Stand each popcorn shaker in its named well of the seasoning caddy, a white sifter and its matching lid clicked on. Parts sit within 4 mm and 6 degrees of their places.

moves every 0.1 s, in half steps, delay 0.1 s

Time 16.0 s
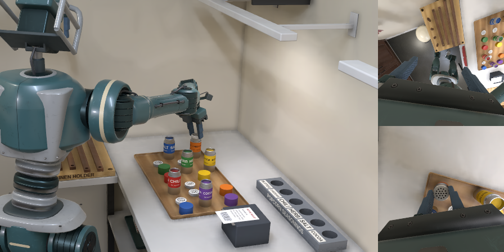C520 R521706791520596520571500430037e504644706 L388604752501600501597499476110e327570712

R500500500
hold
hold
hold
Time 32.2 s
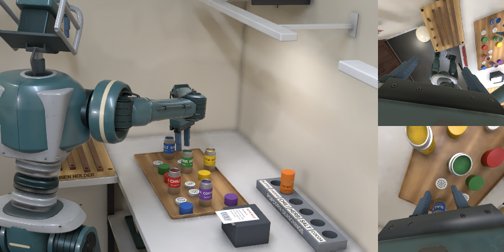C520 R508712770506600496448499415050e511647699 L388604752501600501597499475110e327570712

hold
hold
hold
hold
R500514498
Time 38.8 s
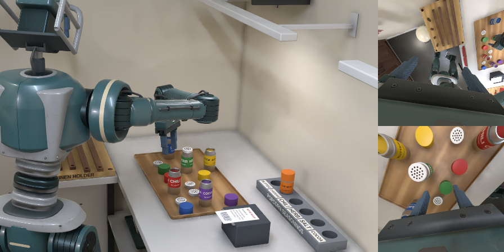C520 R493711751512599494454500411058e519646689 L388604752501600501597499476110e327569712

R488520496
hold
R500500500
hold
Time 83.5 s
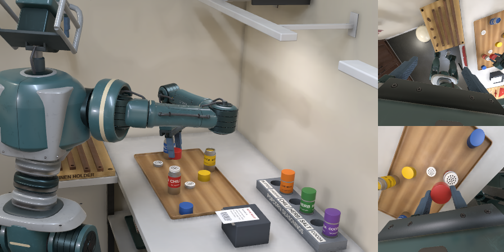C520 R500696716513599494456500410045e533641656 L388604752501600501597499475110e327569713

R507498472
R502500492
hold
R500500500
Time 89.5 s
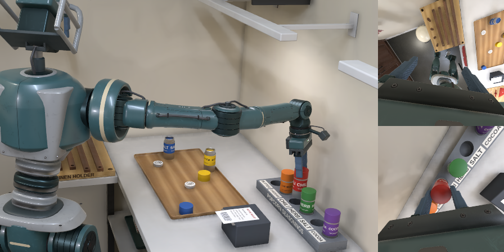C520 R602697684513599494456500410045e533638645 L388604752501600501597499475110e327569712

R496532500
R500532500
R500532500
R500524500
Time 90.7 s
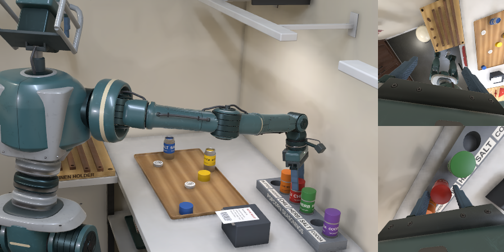C520 R601707684513599494456500410058e533641646 L388604752501600501597499475110e327569712

hold
hold
hold
R500482500500498502500
R498462502500496502500
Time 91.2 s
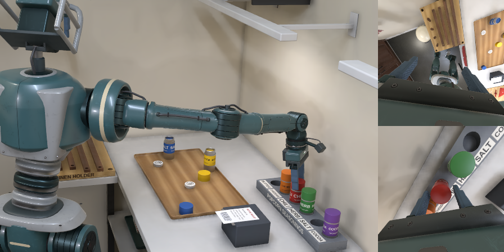C520 R601706684513599494456500410058e533641646 L388604752501600501597499475110e327569712

R490444506502494502500
R474438511502492502500
R447452522502492504500
R423474533500490504492
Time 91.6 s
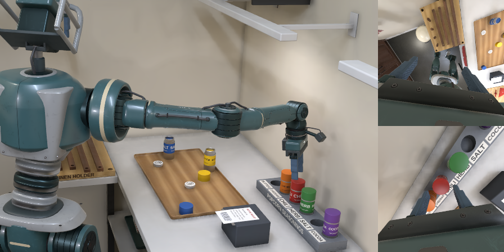C520 R597695686511599496460500408058e533637640 L388604752501600501597499475110e327569712

R407490539500490504500
R399498541502492504500
R395502543502492506500
R395502543502492506500
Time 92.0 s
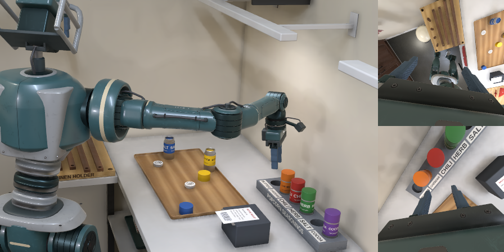C520 R580692693510599497466500406050e533635634 L388604752501600501597499475110e327569713

R395504543502492504500
R395506543500492504500
R397518543500492506500
R401532541500492506500
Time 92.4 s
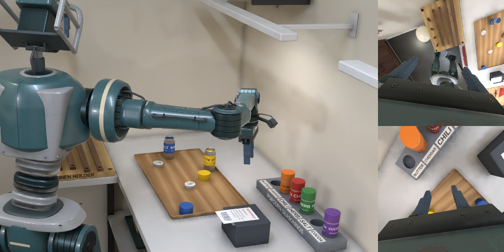C520 R558693702507600498471500404050e532635632 L388604752501600501597499475110e327569713

R405544539502492506500
R407550537502492506500
R407552537502490504500
R407552537500490504500e504516548
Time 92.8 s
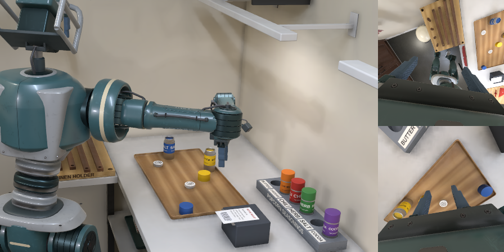C520 R538701711504600499477500403050e533637637 L388604752501600501597499475110e327569713

R411550537500492504500e502514550
R419544535502492504500
R437536524502494504500
R456526515500496504500
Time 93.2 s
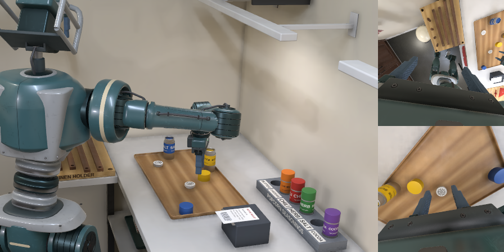C520 R519712719502600500484500401050e533641648 L388604752501600501597499475110e327569712

R480512509500498502500
R494504502
hold
hold
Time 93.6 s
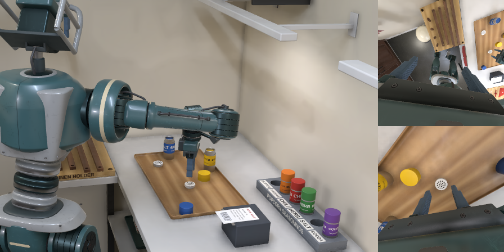C520 R513715721500600500486500401050e533643651 L388604752501600501597499475110e327569712

hold
R500514500
R500528500
R500542498
R500546498
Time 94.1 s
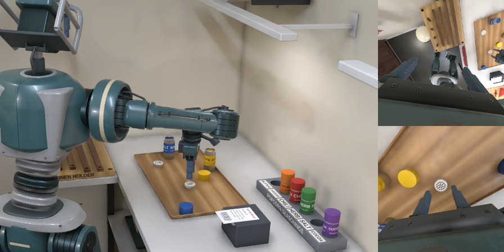C520 R513718721500600500486500401050e533644652 L388604752501600501597499475110e327569712

R500540498
R500528500
R500516500
hold
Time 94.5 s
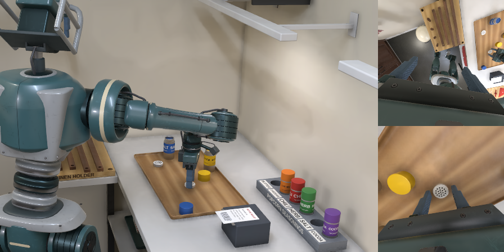C520 R514726721500600500486500401050e532646653 L388604752501600501597499475110e327569712

hold
R500500500500500500460
R500500500500500500460
R500502500500500500460
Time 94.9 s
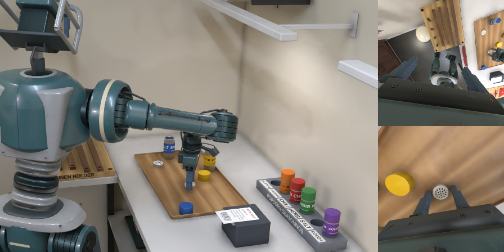C520 R514727721500600500486500401045e532647653 L388604752501600501597499475110e327569712

R500502500500500500460
hold
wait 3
R500484504
R504462508
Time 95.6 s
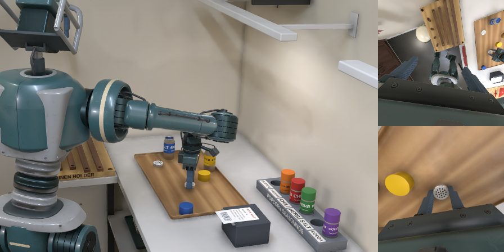C520 R514727721500600500486500401036e532647653 L388604752501600501597499475110e327569712

R515438524
R523424541
R536424561
R545432577
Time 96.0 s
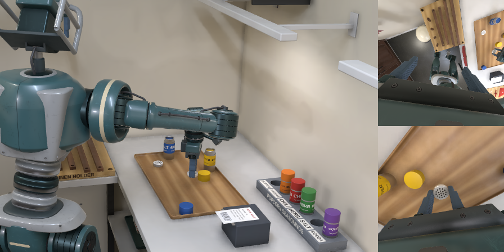C520 R516715725500600500485500401036e532644654 L388604752501600501597499475110e327569712

R551446586
R553456588
R553464588
R551470584
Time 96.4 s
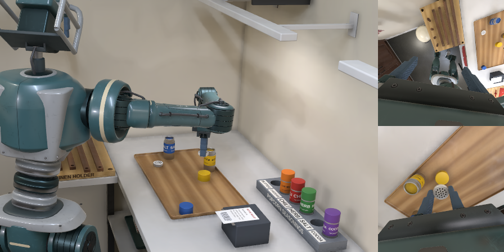C520 R527703742500600500486500401036e530644668 L388604752501600501597499476110e327569712

R540480567
R528488545
R515494522
hold
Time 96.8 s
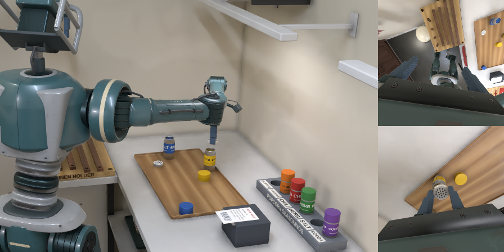C520 R535698757500600500486500401036e524643683 L388604752501600501597499475110e327569712

R502500500500500500500
R500502500
hold
hold
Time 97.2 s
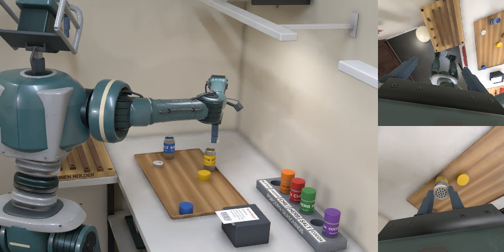C520 R536697757500600500486500401036e523642684 L388604752501600501597499475110e327569712

hold
R496510500
R490520502
R486526502e498504504
R486526502
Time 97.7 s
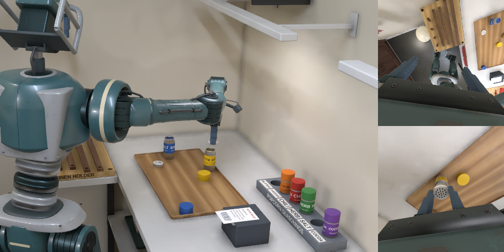C520 R535700758500600500486500401036e523643684 L388604752501600501597499475110e327569712

R490528500
R496528500
R500526500
R500526500
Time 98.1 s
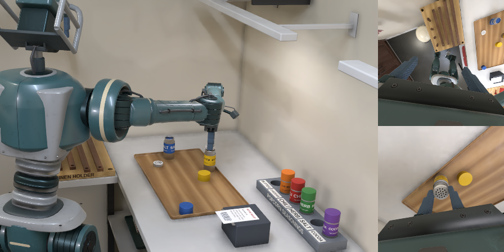C520 R533705758500600500486500401036e522645684 L388604752501600501597499476110e327569712

R500528500
R500534500
hold
hold
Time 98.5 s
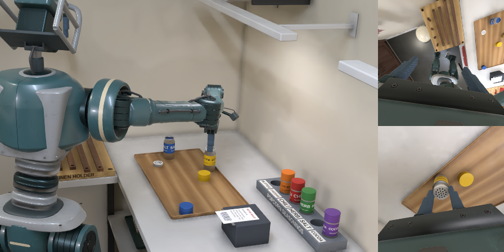C520 R533706758500600501485501401036e522646685 L387604751501600501597499475110e327569712

R500520498
R500508498
R500504500
R500500500498500500522
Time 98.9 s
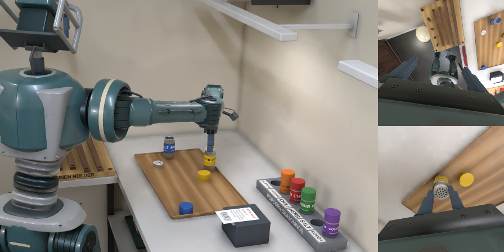C520 R533706758500600500486500401036e522645684 L388604752501600501597499476110e327569713

hold
R500500500500500500500
hold
hold
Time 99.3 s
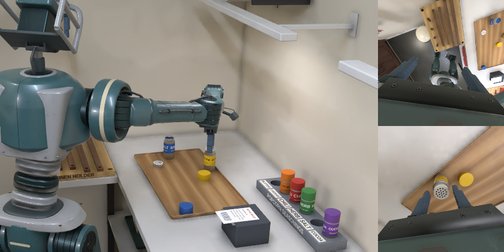C520 R533707758500600500486500401058e522645685 L388604752501600501597499475110e327569712

hold
R500482498500494498500
R500464490500486494500
R493452468500480490500
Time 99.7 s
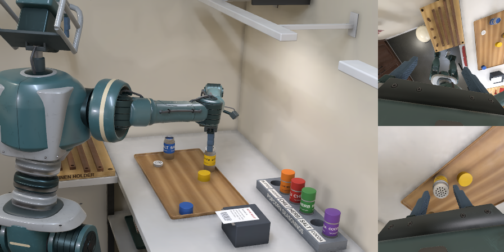C520 R533704758501600500489500401058e522645684 L388604752501600501597499475110e327569712

R486454444500476488500
R480482427500472486500
R479516423502470486500
R484556440502472486500
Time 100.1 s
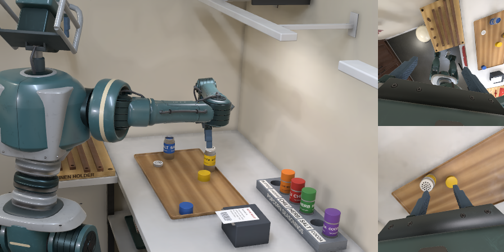C520 R529698745511599501507500400058e528641673 L388604752501600501597499475110e327569713

R489578462502474488500
R493572482502478490500
R500552494502484494500
R500528498500490496500
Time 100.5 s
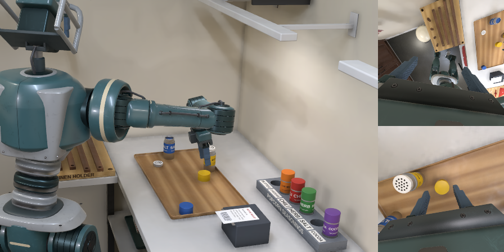C520 R527712738519598505525500403058e531644664 L388604752501600501597499476110e327569713

hold
hold
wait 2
R498512502
R498528502
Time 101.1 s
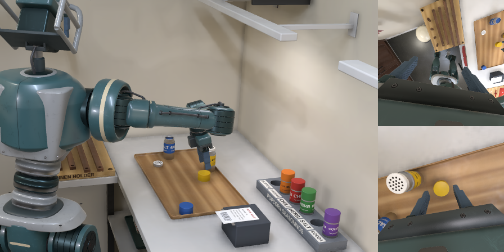C520 R528715738520598506528500404058e531645664 L388604752501600501597499475110e327569712

R498542500
R500548498
R498540500
R498530500500500500460
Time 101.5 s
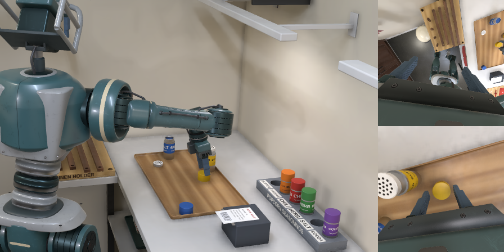C520 R527722738520598506528500404058e530648665 L388604752501600501597499475110e327569712

R500516500500500500460
R500506498500500500460
R500500500500500500460
R500500500500500500490
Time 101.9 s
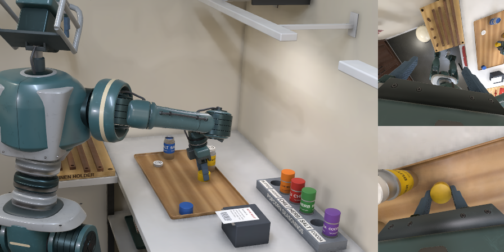C520 R527726738520598505528500404046e529649666 L388604752501600501597499475110e327569712

R500500500500500500490
R500500500500500500490
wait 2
R500480502
R502456502
R504424506e508468492
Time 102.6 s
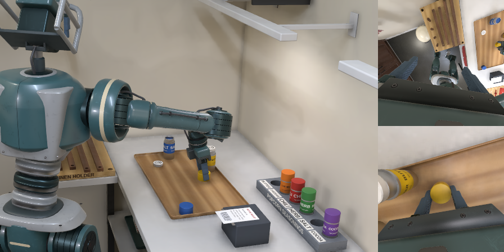C520 R527725738520598505528500404045e529649666 L388604752501600501597499475110e327569712

R504404512
R509394526500500500500
R517402541
R526426563
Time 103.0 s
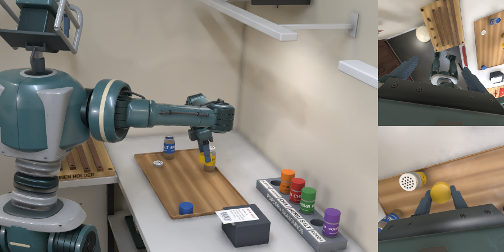C520 R528706741520598506528500404045e531642666 L388604752501600501597499475110e327569712

R531452579
R526476571
R520490553
R511496526
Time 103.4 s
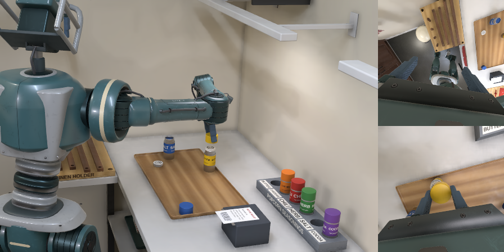C520 R534694757520598505527499404045e525640680 L388604752501600501597499475110e327569712

R504500508
hold
hold
R500500500
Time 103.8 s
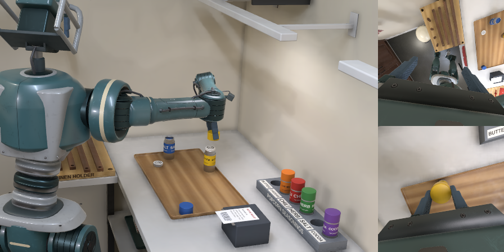C520 R535694759520598506528500404045e525640681 L388604752501600501597499475110e327569712

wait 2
R496510498
R492522496
R488532496
R488534496
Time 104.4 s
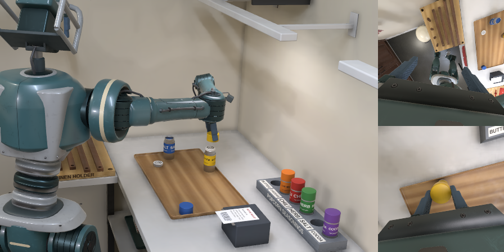C520 R535696758520598506527500404045e525641681 L388604752501600501597499475110e327569712

R492532498
R498532498
R500532500
R500532500
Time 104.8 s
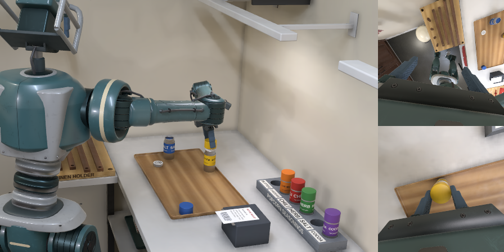C520 R533704758520598506527500404045e524644681 L388604752501600501597499475110e327569712

R500530500
R500530500
R500530498
R500536498500500502500
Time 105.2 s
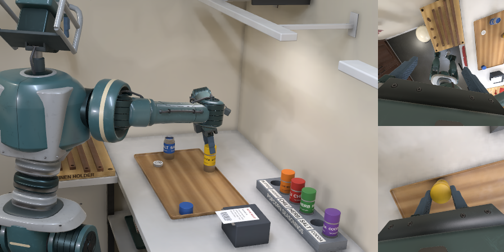C520 R533708758521598506527500404045e524645681 L388604751501600501597499475110e327569712

R500538498
hold
hold
R500518498
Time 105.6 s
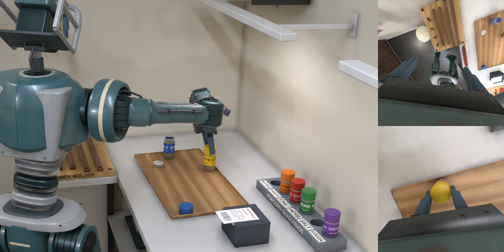C520 R533708758521598507527501404045e524646681 L387604751501600501597499475110e327569712

R502500498
R506484496
R516468489
R539456475
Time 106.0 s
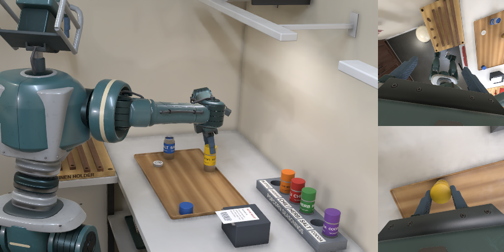C520 R534707758520598506527500404045e525645680 L388604752501600500597499476110e327569713

R563456460
R580466449
R588474445
R592480443
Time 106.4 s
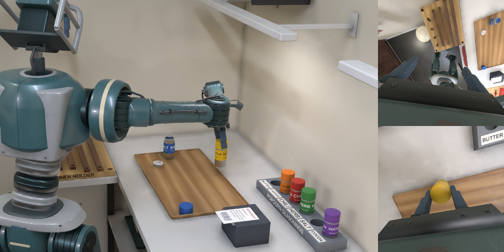C520 R545699750520598506527500404045e528642673 L388604752501600501597499475110e327569712

R590484443
R590488443
R592490443
R592492443
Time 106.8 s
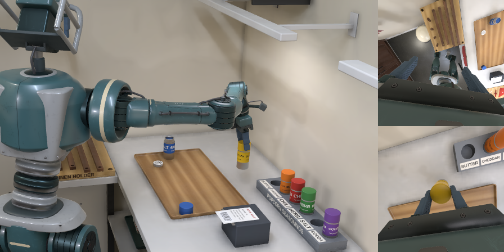C520 R564696738519598506527501404045e531640663 L388604752501600501597499475110e327569712

R592492443
R588492443
R580490449
R561492462
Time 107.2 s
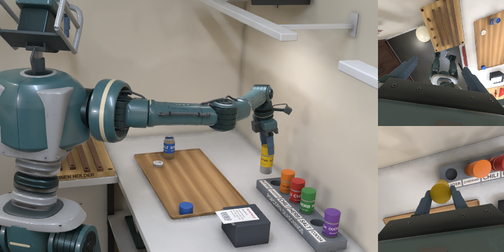C520 R584694725519598506527501404045e532639660 L388604752501600501597499475110e327569712

R539496475
R520498487
hold
hold
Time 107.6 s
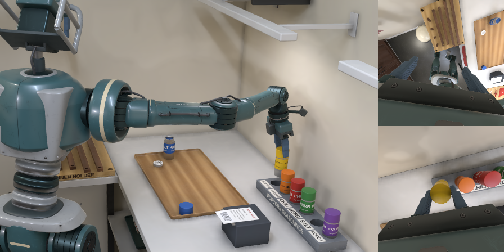C520 R593693719520598506527501404045e532639661 L388604752501600501597499476110e327569712

hold
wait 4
R498502500
hold
R500500500
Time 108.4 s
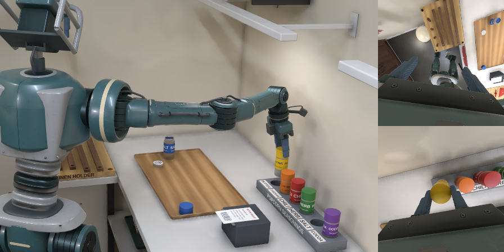C520 R593693719520598506527500404045e532639661 L388604752501600501597499475110e327569712

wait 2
R494508500
R490520498
R488528498
R488530498
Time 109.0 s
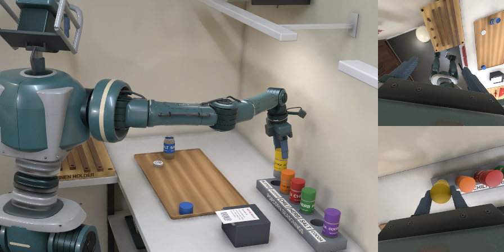C520 R592695719520598506527500404045e532639659 L388604752501600501597499475110e327569712

R492530498
R498532498
R500532500
R500530500e498502504
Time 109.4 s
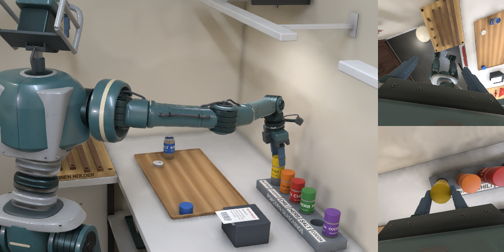C520 R591702719520598506527500404045e532641658 L388604752501600501597499475110e327569712

R500522500
R500514500
hold
hold
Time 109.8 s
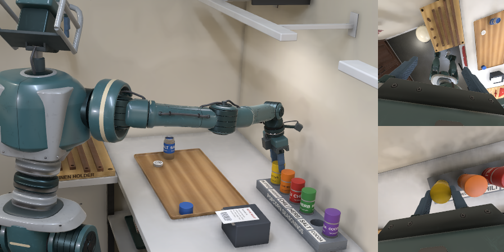C520 R591706719520598506527501404045e532642659 L388604752501600501597499475110e327569712

hold
R500502500498500500513
R500500500
R500500500500500500500
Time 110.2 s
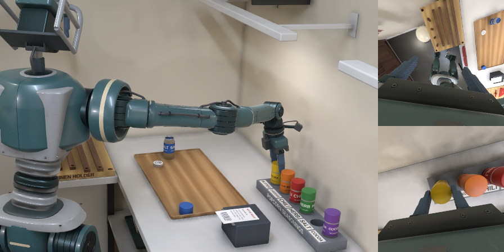C520 R591707719520598506527500404053e532642659 L388604752501600501597499476110e327569712

hold
hold
hold
R498482500
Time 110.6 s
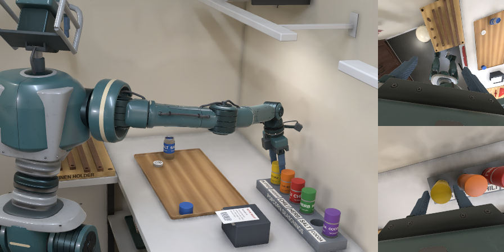C520 R591706719520598506527500404058e532642659 L388604752501600501597499476110e327569712

R494464502498500502500
R474452511498500504500
R453454522498500506500
R427470532
